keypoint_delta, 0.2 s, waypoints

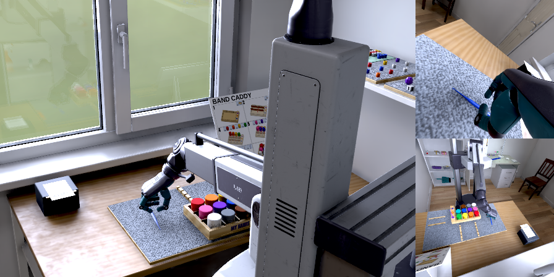R -148 963 1527, -1 100 0, -94 0 -35, 1, tips 17 34 104, 18 62 105, 6 37 86, -9 31 78, -18 32 70. Base. Camera 1000, 1 41 91, 100 -3 0

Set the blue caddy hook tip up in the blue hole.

R505511487505500502496500499t500500500i500500500m501500500r500500499l500499501 B500500500
